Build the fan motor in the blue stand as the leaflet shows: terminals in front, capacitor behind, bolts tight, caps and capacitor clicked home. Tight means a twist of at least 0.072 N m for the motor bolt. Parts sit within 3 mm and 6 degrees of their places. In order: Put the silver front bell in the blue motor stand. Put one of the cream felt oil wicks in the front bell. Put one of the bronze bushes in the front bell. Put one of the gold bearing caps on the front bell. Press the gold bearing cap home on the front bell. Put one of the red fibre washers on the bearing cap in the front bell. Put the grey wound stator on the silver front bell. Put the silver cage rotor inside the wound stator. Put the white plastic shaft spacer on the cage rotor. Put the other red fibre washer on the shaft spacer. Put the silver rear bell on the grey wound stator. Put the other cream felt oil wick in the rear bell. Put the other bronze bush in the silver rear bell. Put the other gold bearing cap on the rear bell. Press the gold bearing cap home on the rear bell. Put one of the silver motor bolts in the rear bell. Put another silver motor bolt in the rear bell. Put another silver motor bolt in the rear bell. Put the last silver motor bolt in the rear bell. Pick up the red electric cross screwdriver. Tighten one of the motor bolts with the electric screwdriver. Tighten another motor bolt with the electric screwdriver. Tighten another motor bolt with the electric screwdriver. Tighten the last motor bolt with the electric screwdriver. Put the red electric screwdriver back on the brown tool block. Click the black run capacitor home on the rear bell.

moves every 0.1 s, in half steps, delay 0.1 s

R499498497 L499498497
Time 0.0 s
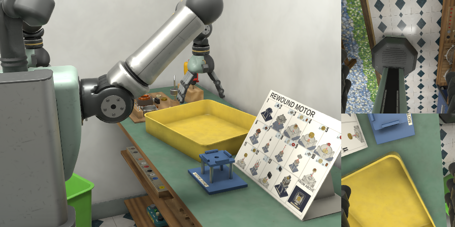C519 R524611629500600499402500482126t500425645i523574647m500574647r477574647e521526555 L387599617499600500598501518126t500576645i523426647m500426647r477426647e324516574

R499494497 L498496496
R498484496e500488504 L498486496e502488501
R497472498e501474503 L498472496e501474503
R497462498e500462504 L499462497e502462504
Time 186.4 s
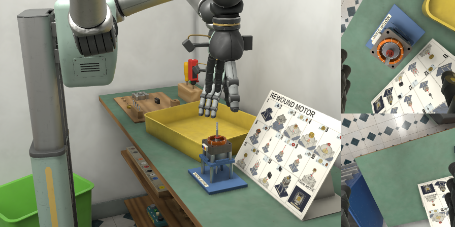C519 R529570496499600500486500599126t500425645i523574647m500574647r477574647e454486502 L537613605499600498558503581126t500573646i523426647m500427647r477425646e512517673

L491502523t500502499i500501500m500501500r500502500
L486506543t500497499i500504500m500504500r500505500
L479510567500502500500t500493500i500508500m500508500r500508500
L475514585500504500500t500490500i500510500m500510500r500510500
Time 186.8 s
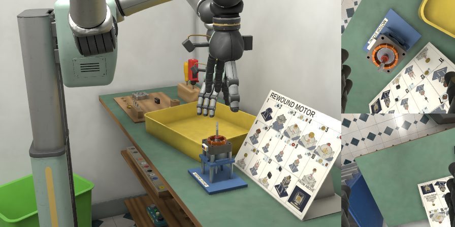C519 R529570496499600500486500599126t500425645i523574647m500574647r477574647e454486502 L534614613499600498559503581123t500572645i523430647m500431647r477431647e512518682

L470518603500506500500t500489500i500510500m500510500r500510500
L465520614500506500500t500491500i500510500m500510500r500510500e487500601
L463520618500506500500t500493500i500511500m500511500r500511500e479498603
L464520620501506498500t500494500i500504500m500504500r500505500e471502604
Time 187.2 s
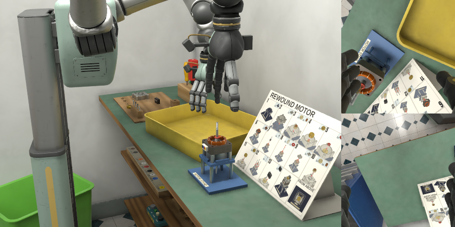C519 R529570497499600500486500599126t500425645i523574647m500574647r477574647e454486502 L529618634499600497562503579102t500562645i523441647m500442647r477441647e511518698

L464522620503506499500t500494500i500504500m500504500r500505500e466506605
L463522622502508501500t500495500i500499500m500499500r500501500e458508603
L464522620500508500500t500494501i500507500m500506500r500507500e449510598
L463522622500508500500t500503499i500501500m500501500r500501500e439512599
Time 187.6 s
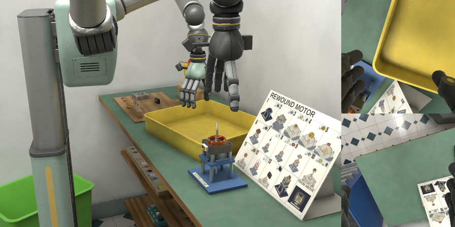C519 R529570496499600500486500599126t500425645i523574647m500574647r477574647e454486502 L520624662499600498567502575091t500555646i523446647m500446647r477448647e500519727

L463522622502508501500t500500499i500503500m500503500r500501500e434512593
L463522622503508499500t500498499m500500499r500501500
L461522621503508499500t500482500i500509500m500509500r500509500
L460522620500510500500t500499500i500501500m500501500r500499500
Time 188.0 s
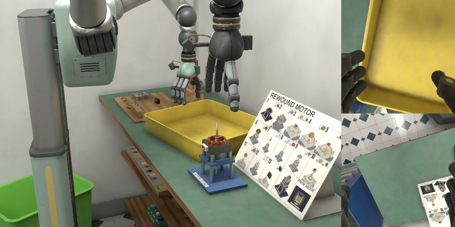C519 R529570497499600500486500599126t500425645i523574647m500574647r477574647e454486502 L512629689499600498571502570084t500552645i523450647m500450646r477451647e483523748

L461522618500510500500t500501500i500499500m500499500r500498500
L459522617503508499500
L457522621503508499500
L459520617501510498500
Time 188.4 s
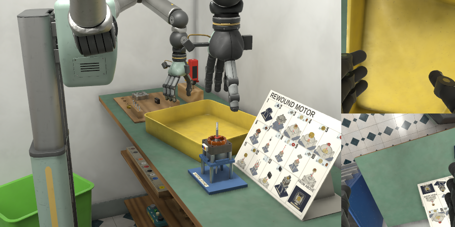C519 R529570497499600500486500599126t500425645i523574647m500574647r477574647e454486502 L504634714499600498576502565085t500552645i523450647m500450647r477450647e459531764

L456522618503510499500
L455522615503510499500
L455522615500510500500
L453522616502510501500
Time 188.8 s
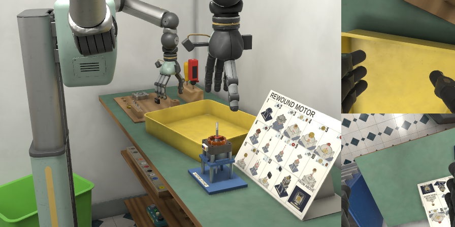C519 R529570497499600500486500599126t500425645i523574647m500574647r477574647e454486502 L495639739499600498581502559085t500553645i523450647m500450646r477449647e434542770

L452522613503510499500
L453522616503510499500e426528496
Re502498501 L451522615503510499500e441512493
L453522612503508499500e456506492
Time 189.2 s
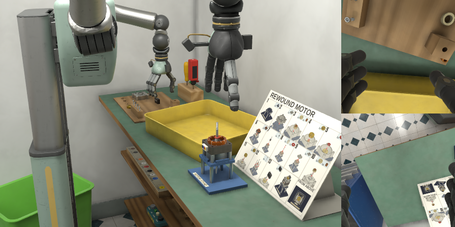C519 R528570497499600500486500599126t500425645i523574647m500574647r477574647e454485502 L485644764500600499585501553085t500553645i523450647m500450646r477449647e417548769

L451522615503508499500
L455520615501508498500
L452522613501508498500
L453522612501508498500
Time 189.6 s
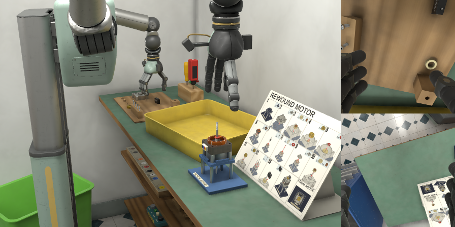C519 R529570497499600500486500599126t500425645i523574647m500574647r477574647e455485502 L475649790500600499588501548085t500553645i523450647m500450646r477449647e412549768

L453522612503508499500
L453522612503508499500
L453522612503508499500
L453522612503506499500
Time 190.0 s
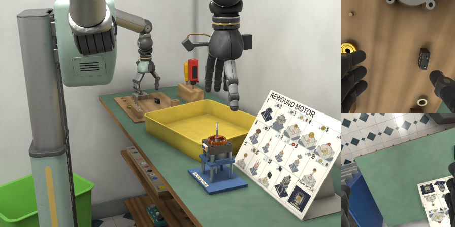C519 R528570497499600500486500599126t500425645i523574647m500574647r477574647e455486502 L465654814500600499590500543085t500553645i523450647m500450646r477449647e418548769

L456520602503504499500
L461516591503504499500
L468512574
L478508552502502501500e562542490
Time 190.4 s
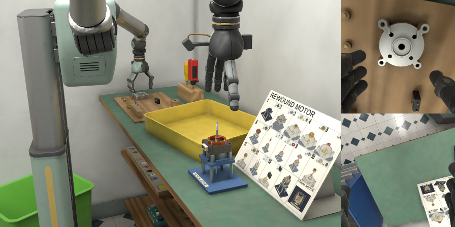C519 R529570497499600500486500599126t500425645i523574647m500574647r477574647e455486502 L456659834500600499591500540085t500553645i523450647m500450646r477449647e434551770

L488502525e535532492
L494500506
hold
hold
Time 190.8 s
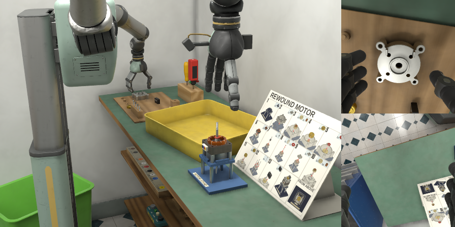C519 R529570497499600500486500599126t500425645i523574647m500574647r477574647e454486502 L455659838500600500592500540085t500553645i523450647m500450646r477449647e439556769

hold
L498498499
L498506499
L499518497
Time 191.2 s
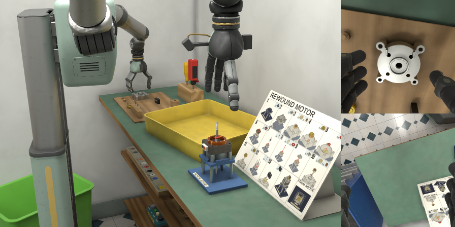C519 R529570497499600500486500599126t500425645i523574647m500574647r477574647e455486502 L455660838500600500592500540085t500553645i523450647m500450646r477449647e439556769

L499530497
L499534497
L499530497
L499522497
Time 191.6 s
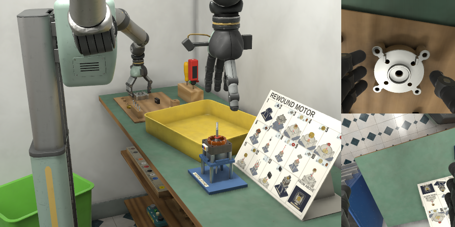C519 R529570497499600500486500599126t500425645i523574647m500574647r477574647e455486502 L455667838500600500592500540085t500553645i523450647m500450646r477449647e441561768

L499514497
hold
hold
hold
hold
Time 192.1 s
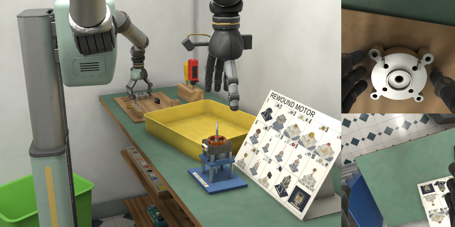C519 R529570497499600500486500599126t500425645i523574647m500574647r477574647e454486502 L455669838500600500592500540085t500553645i523450647m500450646r477449647e442562767

hold
L499496497
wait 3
Lt500496500i500503500m500504500r500503500
Lt500494500i500504500m500505500r500505500
Li500504500m500505500
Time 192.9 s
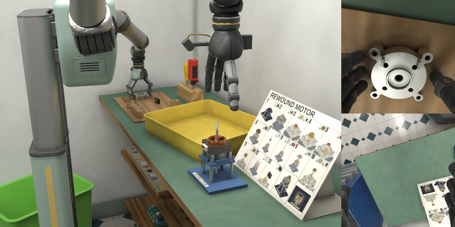C519 R529570497499600500486500599126t500425645i523574647m500574647r477574647e454486502 L456669838500600500592500540083t500552645i523451647m500451646r477450647e442562767

Li500505500m500505500r500505500
Li500505500m500505500r500505500
Li500505500m500505500r500505500
Lt500498500i500505500m500505500r500505500
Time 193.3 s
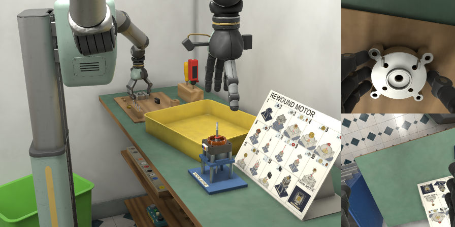C519 R529570497499600500486500599126t500425645i523574647m500574647r477574647e454486502 L455669838500600500592500540072t500547645i523457647m500457646r477457647e442562767

Lt500497500i500505500m500505500r500505500
Lt500496500i500505500m500500501r500505500
Lt500501500i500505500m500499500r500505500
Lt500497500i500501500m500502500r500501500
Lt500488499i500505499m500507499r500505499
Lt500478497i500509499m500511499r500509499
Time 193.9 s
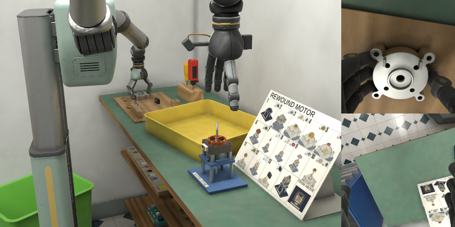C519 R529570497499600500486500599126t500425645i523574647m500574647r477574647e455486502 L456669838500600500592500540067t500545645i523461647m500460647r477461647e442562767

Lt500476496i500511498m500512498r500511498
L499488497t500476496i500513498m500513498r500513498
L499470497m500514498
L503456488501502498500
L510450467500504500500
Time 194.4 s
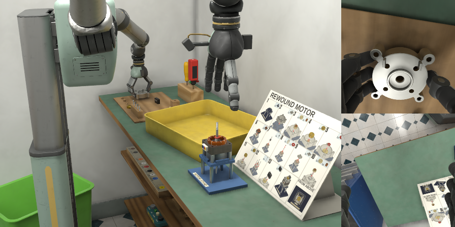C519 R529570497499600500486500599126t500425645i523574647m500574647r477574647e454486502 L456664837500600500592500540065t500544645i523462646m500461646r477462646e438557769

L518450441500508500500
L530452418500512500500
L538454400500514500500
L543458391498516499500
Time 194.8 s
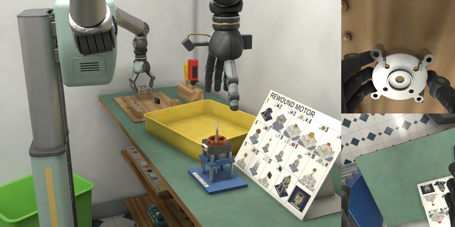C519 R528570497499600500486500599126t500425645i523574647m500574647r477574647e454486502 L462654821500600501595500532066t500544645i523462646m500461646r477462646e420547770

L546460386497518501500
L547464384499520502500
L546468386500522500500e478506494
L545472385498522499500
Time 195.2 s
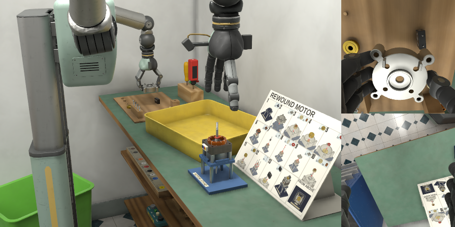C519 R529570497499600500486500599126t500425645i523574647m500574647r477574647e455485502 L471647799499600501598500520066t500544645i523462646m500461646r477462646e412545769

L545472385497522501500
L544472382497524501500
L545470387498524499500
L547470384499526502500
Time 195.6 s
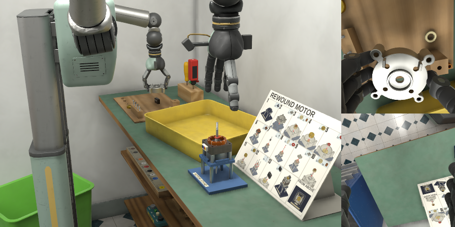C519 R529570497499600500486500599126t500425645i523574647m500574647r477574647e455486502 L482640772500600501600500500066t500544645i523462646m500461646r477462646e413546769

L546472383499526502500
L546472383498528499500
L545470385498528499500
L545470385499528502500
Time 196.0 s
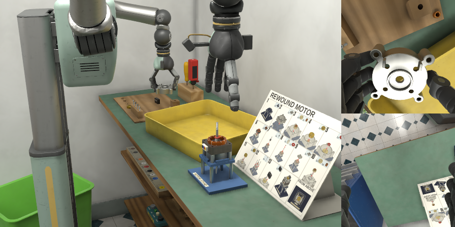C519 R529570497499600500486500599126t500425645i523574647m500574647r477574647e455486502 L491635750500600501598500482066t500544645i523462646m500461646r477462646e422545770

L545470387499528502500e600490496
Re503498499 L547470384498528499500e609482488
Re501500503 L546472386498528499500e614470479
L546470383500528500500e624452466
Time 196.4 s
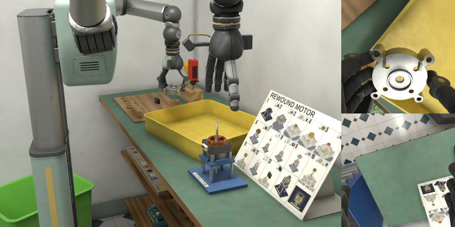C519 R529570497499600500486500599126t500425645i523574647m500574647r477574647e454485502 L503629722500600501591500459066t500544645i523462646m500461646r477462646e450541768

L544470386500528500500e623430452
L543470384497528501500e620414434
L540472384499528502500e614418421
L539474386500528500500e605446416
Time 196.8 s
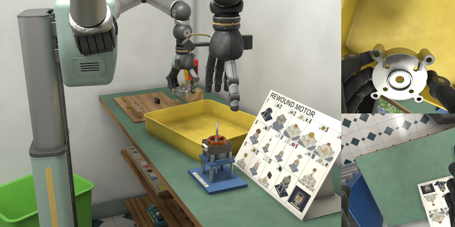C519 R529570497499600500486500599126t500425645i523574647m500574647r477574647e454485502 L512623697499600501581501441066t500544645i523462646m500461646r477462646e476525754

L538476383498528499500e595468414
L535478381498526499500e586476409
L532480382498526499500e578482402
L530482378498526499500e573486396
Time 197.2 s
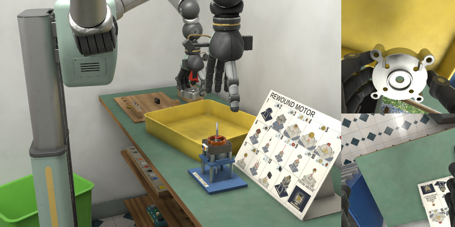C519 R529570497499600500486500599126t500425645i523574647m500574647r477574647e454485502 L521618671500600502567501426066t500544645i523462646m500461646r477462646e496518733

L528484382498524499500e561490397
L526486381498522499500e552492392
L523488381497522501500e544496389
L522490380500522500500
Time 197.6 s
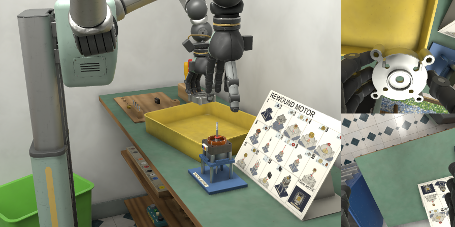C519 R529570496499600500486500599126t500425645i523574647m500574647r477574647e454485502 L527616645500600501553501415066t500544645i523462646m500461646r477462646e508516710

L520492379498520499500
L515496379498518499500
L514496381498516499500
L512496393498514499500
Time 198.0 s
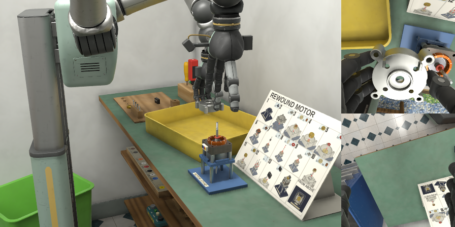C519 R529570496499600500486500599126t500425645i523574647m500574647r477574647e454485502 L531615618500600501541502409066t500544645i523462646m500461646r477462646e512517684

L509498410498512499500
L507498430498508499500
L503498455498504499500
L501498475
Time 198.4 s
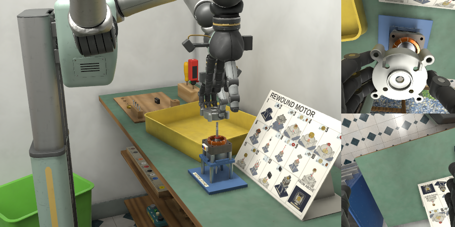C519 R529570496499600500486500599126t500425645i523574647m500574647r477574647e454485502 L533615602500600501535501406066t500544645i523462646m500461646r477462646e511519668

L500498488
hold
hold
hold
hold
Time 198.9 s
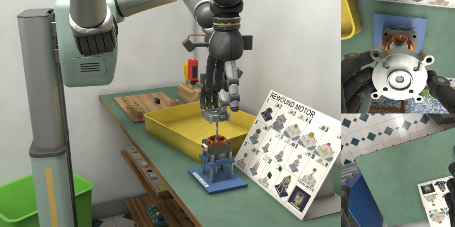C519 R529570496499600500486500599126t500425645i523574647m500574647r477574647e454485502 L534615600500600501535501406066t500544645i523462646m500461646r477462646e511519666

L496498502500502500500
L497498505
hold
hold
L498498503
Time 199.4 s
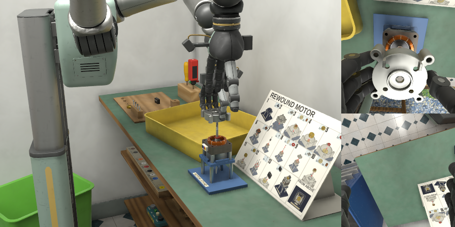C519 R529570496499600500486500599126t500425645i523574647m500574647r477574647e454485502 L534615600500600501534501406066t500544645i523462646m500461646r477462646e511519666

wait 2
L498506503500498500500
L501516503500496500500
L503526502500496500500
L503534502501496498500
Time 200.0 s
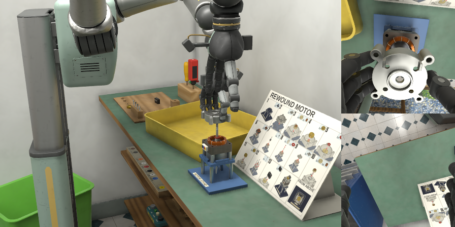C519 R529570496499600500486500599126t500425645i523574647m500574647r477574647e454485502 L534618600500600501536501407066t500544645i523462646m500461646r477462646e512521666

L501538503
L499542502
L499540502
L498540503
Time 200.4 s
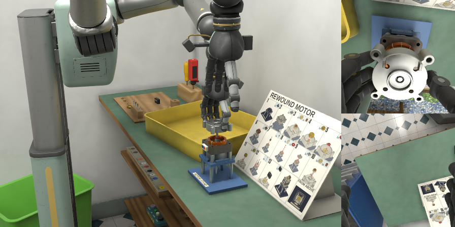C519 R529570496499600500486500599126t500425645i523574647m500574647r477574647e454485502 L535627600500600502537501407066t500544645i523462646m500461646r477462646e513527664

L499534502
L496528502
L496518502
L497510501
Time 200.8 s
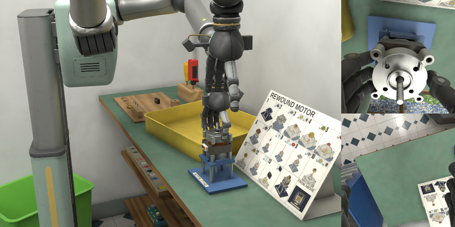C519 R529570496499600500486500599126t500425645i523574647m500574647r477574647e454485502 L535634601500600501537501407066t500544645i523462646m500461646r477462646e513531663

L498506503
hold
hold
L497496501
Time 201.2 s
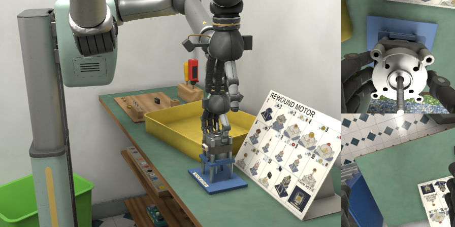C519 R529570496499600500486500599126t500425645i523574647m500574647r477574647e454485502 L535636601500600501537501407066t500544645i523462646m500461646r477462646e513532663

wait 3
L497498501
hold
hold
Lt500481498i500506499r500508499
Lt500488501i500502501m500507501r500502501
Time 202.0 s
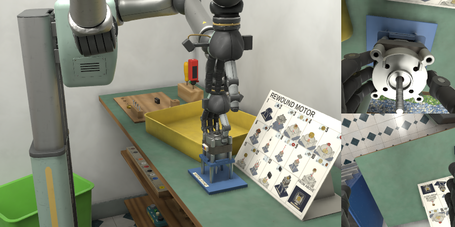C519 R529570496499600500486500599126t500425645i523574647m500574647r477574647e454485502 L535636600500600501537501407066t500544645i523462646m500461646r477462646e513532663

Lt500502505i500475502m500495503r500476502
Lt500521503i500454495m500477502r500455495
Lt500530499i500441482m500473500r500442482
Lt500527497i500459481
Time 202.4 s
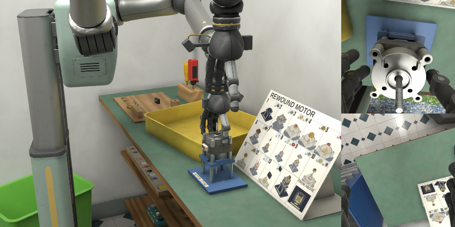C519 R529570496499600500486500599126t500425645i523574647m500574647r477574647e454485502 L535636600500600501537501407098t500559649i523420644m500442649r477421644e513532663

Lt500515497i500483490m500484497r500481489
Lt500507498i500491493m500491498r500492494
Lt500505498i500495496r500496496
L497494501
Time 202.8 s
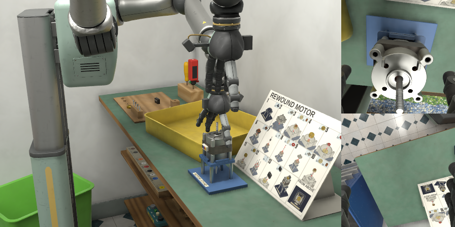C519 R529570496499600500486500599126t500425645i523574647m500574647r477574647e454485502 L535636600500600501537501407126t500573646i523399630m500427647r477400631e513532663

L496474502t500502499r500498498
L496450502
L498424503r500500501
L498406503499500502500r500500501
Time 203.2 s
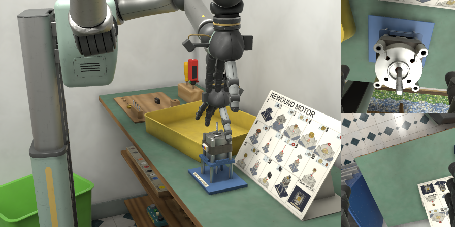C519 R529570496499600500486500599126t500425645i523574647m500574647r477574647e454485502 L535626600500600501537501407126t500575645i523397629m500426647r477397629e513526665

L497408501t500501500
L496428502e487454499
L496458502
Lr500499499
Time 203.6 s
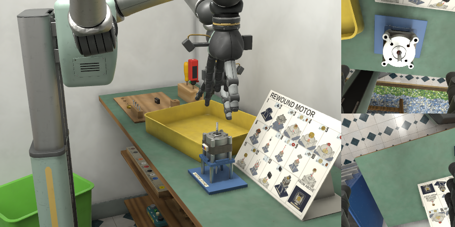C519 R529570496499600500486500599126t500425645i523574647m500574647r477574647e454485502 L535611600500600501537501407126t500576645i523397629m500426647r477398630e510516666

L499498502
hold
B500499501
B499492504
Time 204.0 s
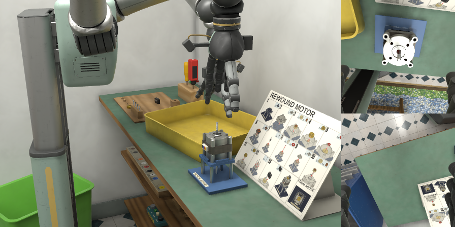C519 R529570497499600500486500599126t500425645i523574647m500574647r477574647e454485502 L535611600499600501537501407126t500576645i523397629m500426647r477399630e510516666

B498480508
B497467513
B497459516
B496456517
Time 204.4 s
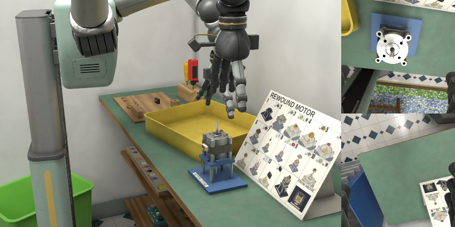C519 R534570489499600500483500598126t500425645i523574647m500574647r477574647e459485491 L536611593500600501540501408126t500576645i523397629m500426647r477399630e509516657

B497461515
B498473510
B499488505
hold
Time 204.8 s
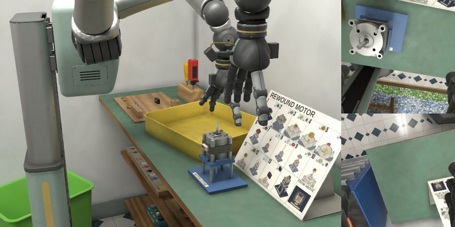C519 R539571477498600501480499598126t500425645i523574647m500574647r477574647e464485480 L539611582499600502543502410126t500576645i523397629m500426647r477399630e509516648

hold
hold
hold
hold
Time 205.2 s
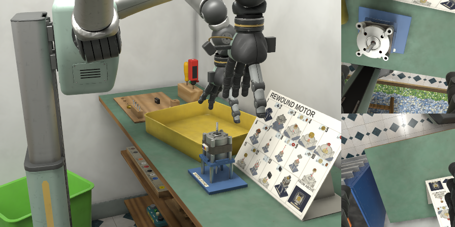C519 R539570481499600500479500598126t500425645i523574647m500574647r477574647e464485481 L538611585500600501543501410126t500576645i523397629m500426647r477399630e509516648

hold
hold
hold
hold
